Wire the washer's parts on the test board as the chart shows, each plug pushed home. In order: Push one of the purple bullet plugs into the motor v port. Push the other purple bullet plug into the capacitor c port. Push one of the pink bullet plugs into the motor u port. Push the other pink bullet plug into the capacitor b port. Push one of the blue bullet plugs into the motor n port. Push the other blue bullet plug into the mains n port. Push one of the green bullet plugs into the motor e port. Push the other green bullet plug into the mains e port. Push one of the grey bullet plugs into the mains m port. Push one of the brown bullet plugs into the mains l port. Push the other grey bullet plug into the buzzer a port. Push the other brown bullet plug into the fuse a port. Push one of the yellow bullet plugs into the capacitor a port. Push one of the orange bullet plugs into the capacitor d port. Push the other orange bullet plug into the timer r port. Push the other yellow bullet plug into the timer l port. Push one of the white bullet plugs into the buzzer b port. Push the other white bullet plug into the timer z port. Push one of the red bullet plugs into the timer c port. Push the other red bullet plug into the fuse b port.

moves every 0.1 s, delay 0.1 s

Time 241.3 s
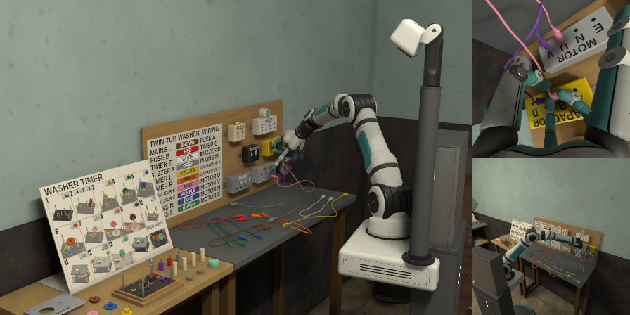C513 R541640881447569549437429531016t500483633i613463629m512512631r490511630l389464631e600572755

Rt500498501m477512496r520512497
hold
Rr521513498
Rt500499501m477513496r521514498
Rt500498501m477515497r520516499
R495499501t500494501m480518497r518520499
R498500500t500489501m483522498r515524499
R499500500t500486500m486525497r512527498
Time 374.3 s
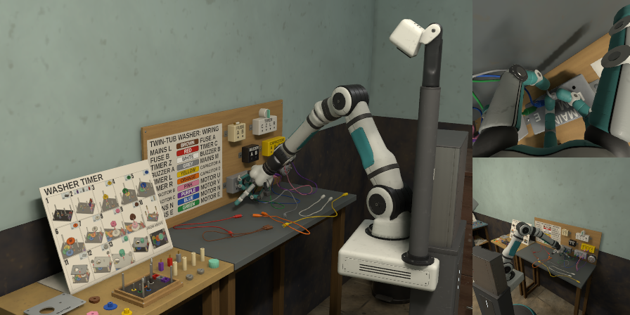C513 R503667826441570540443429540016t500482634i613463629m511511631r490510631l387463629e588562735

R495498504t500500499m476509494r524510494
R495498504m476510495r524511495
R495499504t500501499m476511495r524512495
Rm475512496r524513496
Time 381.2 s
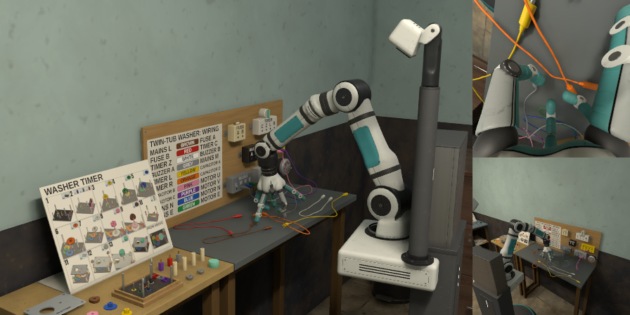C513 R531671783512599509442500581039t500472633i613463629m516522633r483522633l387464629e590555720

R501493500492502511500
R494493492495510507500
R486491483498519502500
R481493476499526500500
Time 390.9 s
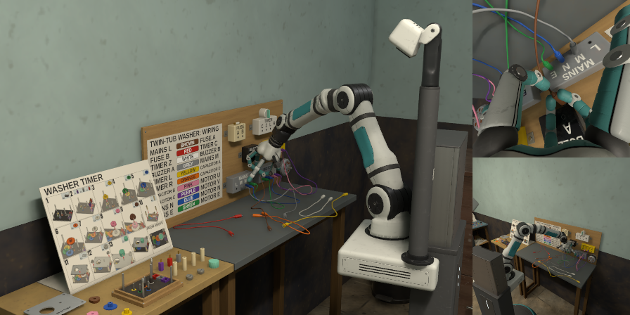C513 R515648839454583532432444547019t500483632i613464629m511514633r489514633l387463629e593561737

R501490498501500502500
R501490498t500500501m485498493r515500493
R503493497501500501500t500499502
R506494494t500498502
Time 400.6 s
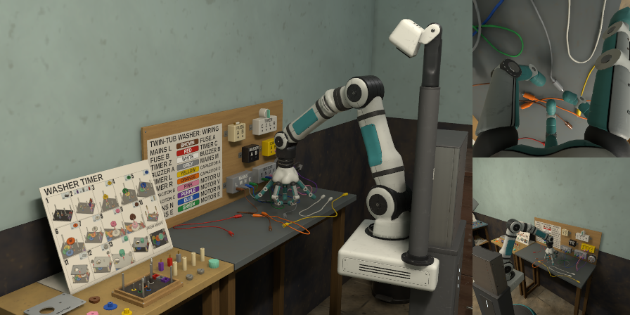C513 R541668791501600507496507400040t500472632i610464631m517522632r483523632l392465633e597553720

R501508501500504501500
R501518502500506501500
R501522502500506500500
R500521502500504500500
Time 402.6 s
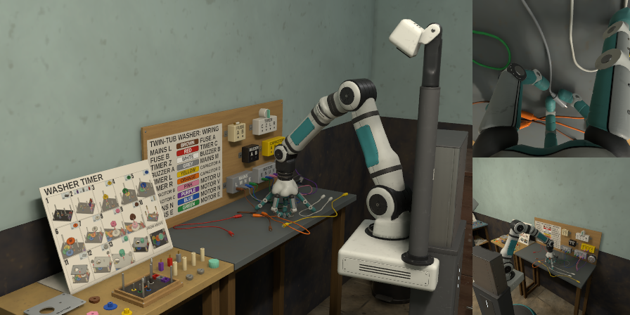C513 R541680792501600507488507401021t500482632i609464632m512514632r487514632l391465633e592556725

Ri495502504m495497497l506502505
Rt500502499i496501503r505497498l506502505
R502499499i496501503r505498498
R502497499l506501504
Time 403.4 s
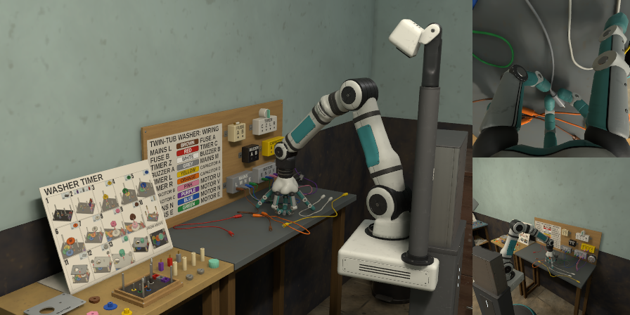C513 R541677792501600507488507401019t500484632i609465633m512514633r488512633l390464632e594555724

R501480500i502499498r504502500
R500485500500500500500i502499498m496500498r504502499l501500501
R500491500m495499498r505501499
Ri501500499m495499497r505501498
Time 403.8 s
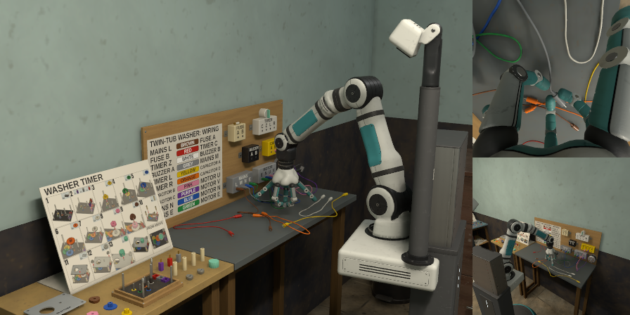C513 R541668792501600507487507401021t500483633i612463630m512515634r488515634l387463629e597553720

Rr505500498
Rm494498497
R501497500500501500500m494498497r506500498
R501485500498505500500m494498496r506500497
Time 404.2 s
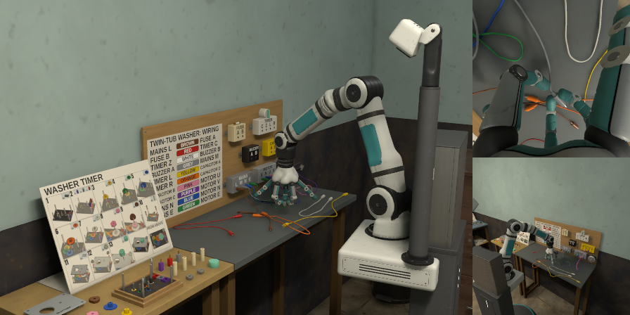C513 R541668792501600507487507401021t500483633i612463629m512515634r488515634l387463629e597553720

R501471501497511501500m493498496r506499497
R501462503495517502500m493497496r507499497
R501459504494522502500
R500460506493526503500m493497496
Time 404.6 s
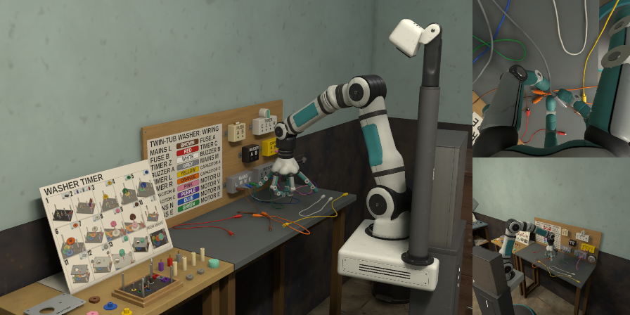C513 R541655793500600501467501405020t500483633i613463629m512515633r488515633l387463629e599552718

R501464508493528504500m492497496
R501470509493529504500
R501474509494529505500r508499497
R501478510494529506500
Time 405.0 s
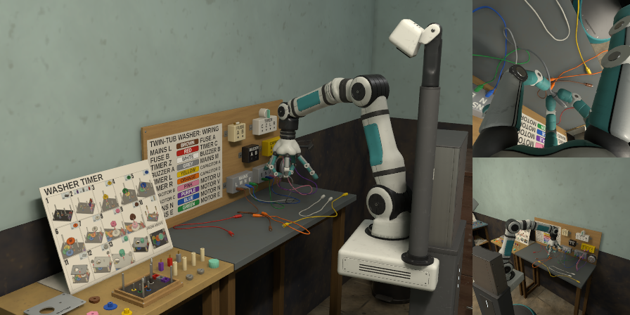C513 R540641796493599493431490428020t500483633i613463629m511514633r488514633l387463629e601552719

R500480511495530507500m491498495
R500484512496530507500r508499497
R500486514497530508500r509499497
R501490515498530509500
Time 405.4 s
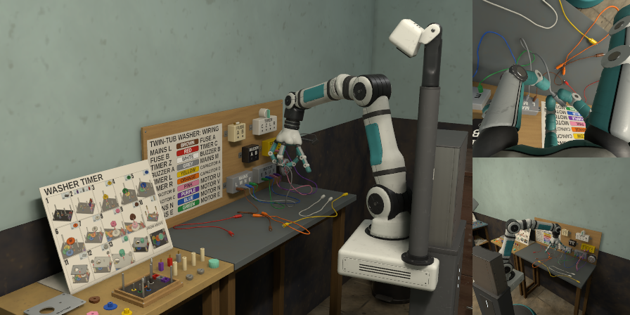C513 R540633801479598492408478466019t500483633i613463629m511514633r489514633l387463629e603552719

R500493517499530510500m490498495
R499497520500529511500
R498502523501529511500
R496509526502528511500r510500497
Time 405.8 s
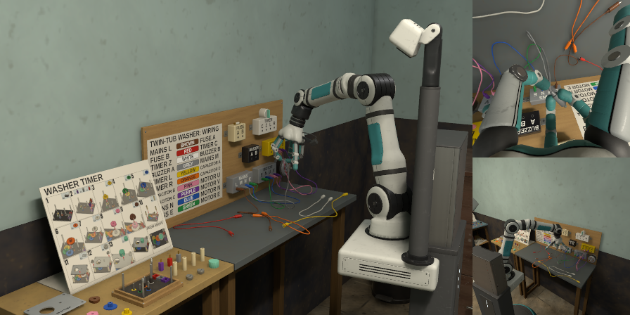C513 R539631810463593504407463509019t500483633i613463629m511514633r489514633l387463629e606551718

R494514530503526510500m489498495
R489521533504523509500
R482525536505520508500r510499496
R475527535504514506500
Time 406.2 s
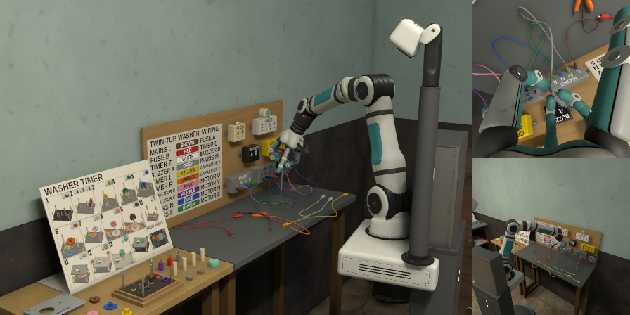C513 R535637822456587521421451538019t500483633i613463629m511514633r489514633l387463629e605552721

R471526532503509504500m488498494
R472522525503504502500r511500495
R476516519502501501500
R482508512
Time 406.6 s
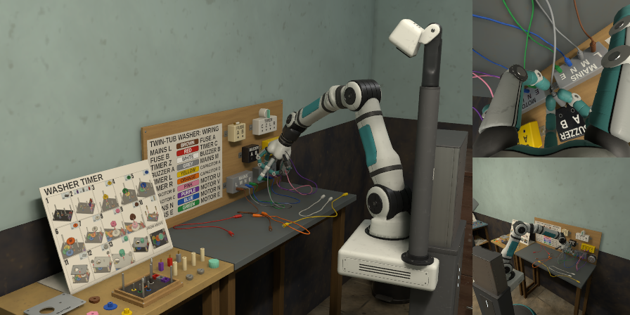C513 R522649837455583531431445548019t500483633i613463629m511514633r489514633l387463629e595559735

R487502508
R492499505m487497494
R494498504
R497498502
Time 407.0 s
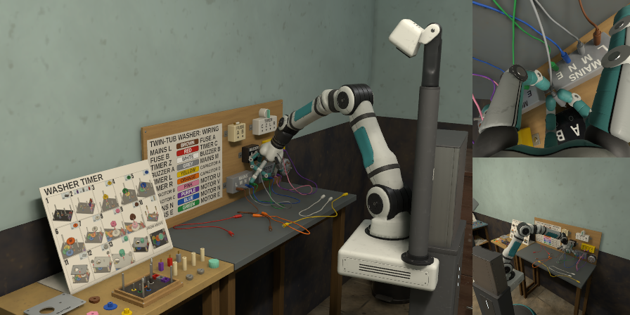C513 R517650841454583532432444547019t500483633i613463629m511514633r489514633l387463629e593562738

R499497500m487498493r512500495
R501495498501500501500
R502493497
R503491497501500501500
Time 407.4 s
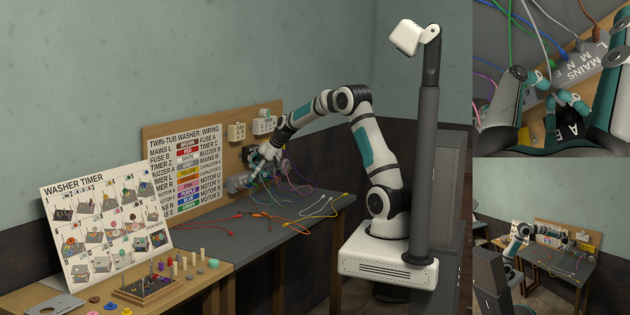C513 R516649841454583532432444547019t500483633i613463629m511514633r489514633l387463629e593562738

R502490498501500502500r513500495
R501490498501500502500m486498493
R502491498
R504494496501500501500
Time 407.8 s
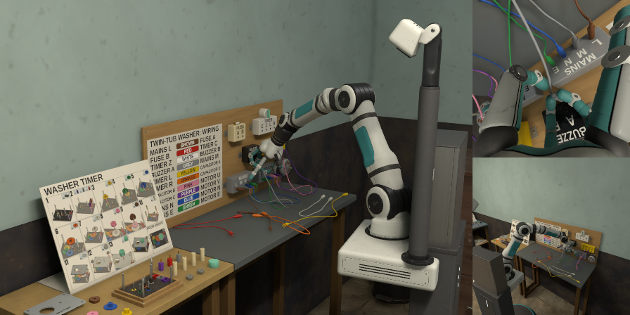C513 R517646840452582533433442546019t500483633i613463629m511513633r489514633l387463629e594560736

R506495495
R508494494498500498500r514500494
R509493495495500494500
R506493497494500491500
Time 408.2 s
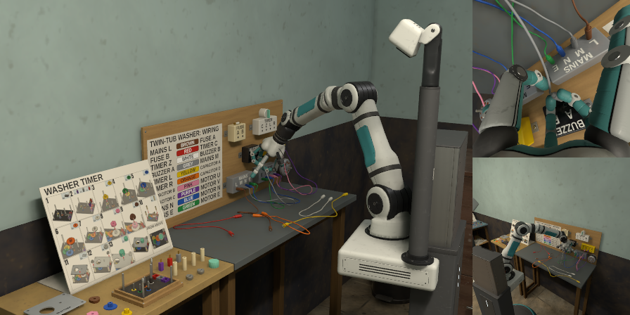C513 R519644839453582532433443547019t500483633i613463629m511513633r489514633l387463629e595559734

R503494499494500491500
R502496500m486499492
R502498500499500498500m485499492r514499493
hold
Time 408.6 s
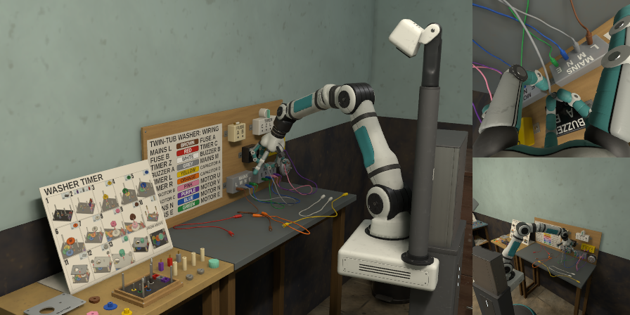C513 R521642838462589526427454550019t500483633i613463629m511513633r489514633l387463629e594560736

Rr515499493
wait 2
R501499498
Rr515498493
hold
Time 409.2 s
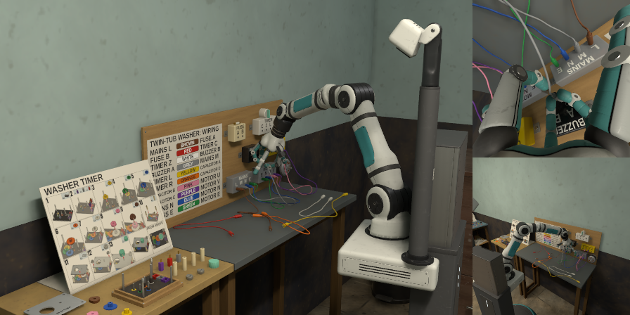C513 R521642838463589526427455551019t500483633i613463629m511513633r489514633l387463629e594560736

Rm485500492r516498492
Rm484500492
hold
hold
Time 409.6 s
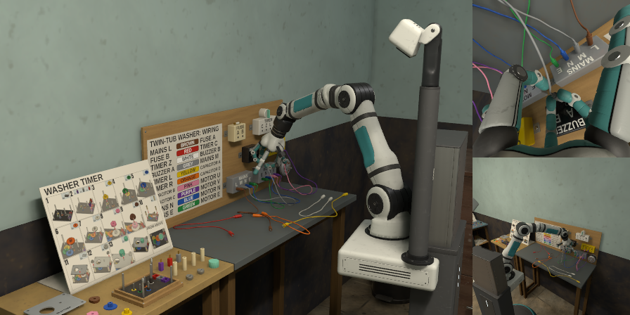C513 R521642838463589526427455551019t500483633i613463629m511514633r489515633l387463629e594560736

R497496502
R494495504
R493496504r516497492
R494497504500501501500
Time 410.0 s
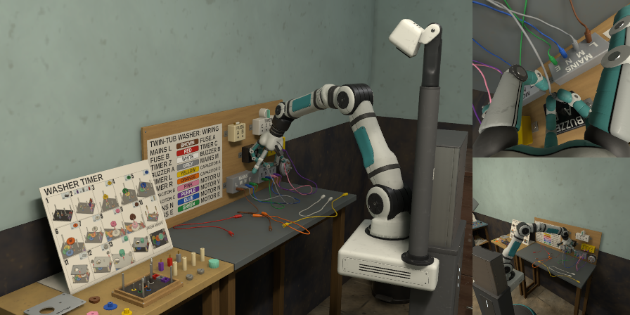C513 R519641839463589526427455551019t500483633i613463629m511514633r489515633l387463629e593561737

R495498503502500503500r517497492
R496497502504500506500m483500492
R496496502506500509500
R496497503507500510500
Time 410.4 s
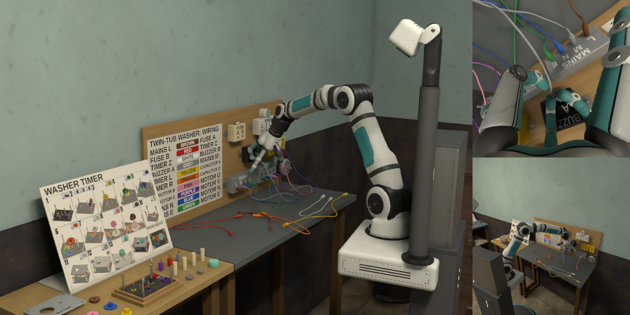C513 R517640840456585530431447548017t500483633i613463629m511512632r490511632l387463629e593561736

R497497503505500507500r516501493
Rm482503494
Rr517503495
Rm481504494r517504495
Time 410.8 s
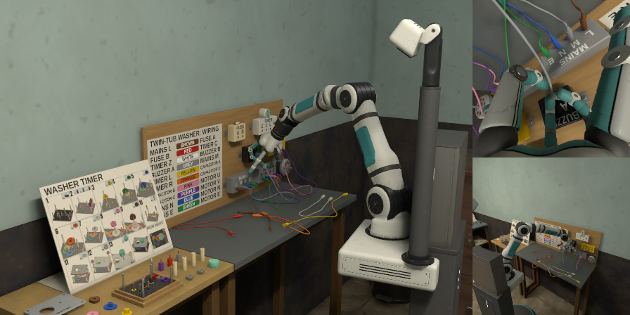C513 R516640841451581533434441546016t500483633i613463629m511511631r490510631l387463629e594560735

Rm481505494
Rr517505495
Rm480505494
Rm480506495r517506496
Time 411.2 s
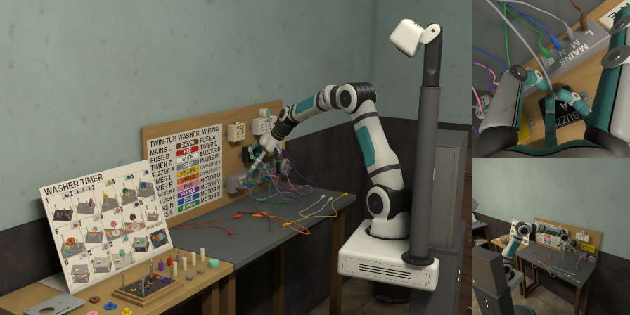C513 R516640841451581533434441546016t500483633i613463629m511511631r490511631l387463629e594560735

Rr517506496
R499497502m480507495r518507496
R498497503502500502500r518507496
R496497503505500507500r518507496
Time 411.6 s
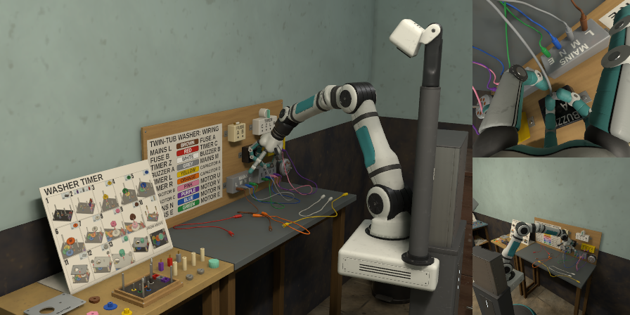C513 R516640841451581533434441546017t500483633i613463629m511512632r489512632l387463629e595560735

R495497504507500510500m480508495r518508496
R494497505507500509500
R494497505506501507500m479509495r519509496
R495498504m480509495
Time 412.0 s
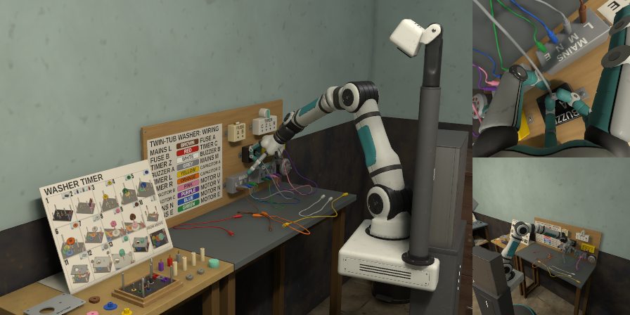C513 R515640842442572539441430541017t500483633i613463629m510512632r489512632l387463629e596559734

R495497504m479510495r520509496
R495497505m479510496
R495498505m479511497r520510497
Rm479512497
R495499504r521511498
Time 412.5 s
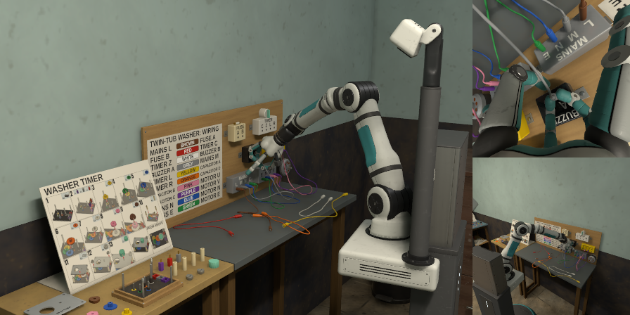C513 R514640842441570541443428540017t500483633i613463629m511511631r489512631l387463629e596559734

Rm479513497
hold
Rm478514497r521511497
Rm478514498
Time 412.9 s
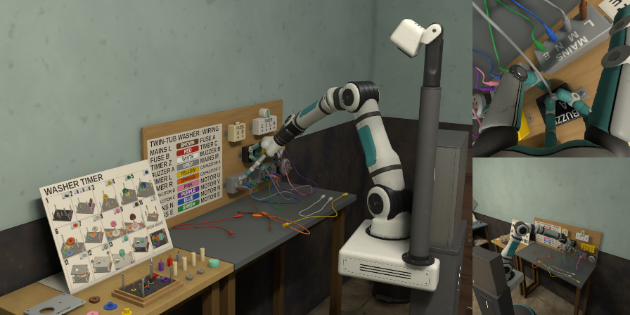C513 R514640842441569541443428540017t500483633i613463629m511512631r489513632l387463629e596559734

Rm478515498r522512498
hold
R495499504t500497500m479518498r520515498
R497499502t500494500m482522498r517519498
R498500501t500491500m485526498r514523498
R498500501t500491499m487527497r512524497
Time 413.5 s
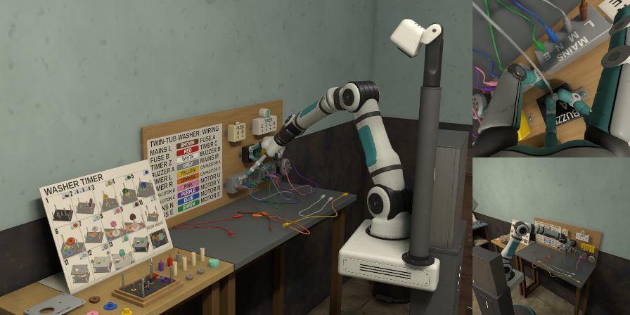C513 R515641842441569541443428540022t500480633i613463629m512515632r490515632l387463629e596558734

R498498501m488524497r511522497
R499496501t500497500m488521497r511520498
R500495500m489517498r509516499
R500494500m490514500r509513500
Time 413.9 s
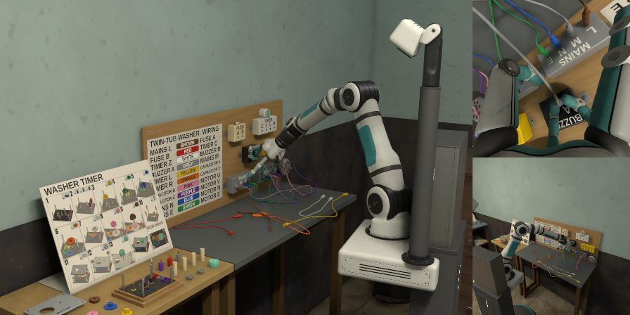C513 R516643841441570541443428540044t500471632i613463629m512528631r488528631l387463629e597558733

R499494501m491512500r509510500
R500493501m492509500r508508500
R501493500m492508500r508507500
R503493499m492506500r507505500
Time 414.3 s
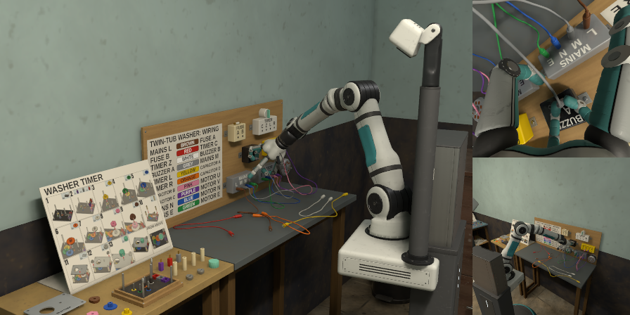C513 R516643841441570541443428540049t500471633i613463629m512532633r488532632l387463629e597558733

R506491496m493504500r507504500
R511489492m493502499r507502500
R516489489m493499497r507499498
R520492486m501493498r502495498
